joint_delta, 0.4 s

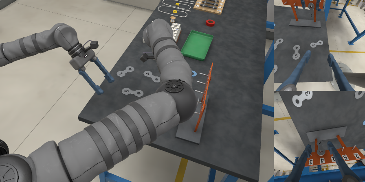R joints 97 34 -104 71 -142 115 -101, 665 -356 986, 8 -41 -91, 99 17 1, 60. L joints 59 19 -57 82 -118 84 -66, 580 -76 944, -1 -71 -71, -100 1 -1, 64. Camera -29 -503 1672, 63 29 -72, 46 -88 5

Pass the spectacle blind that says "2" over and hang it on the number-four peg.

R509494498500504511498500
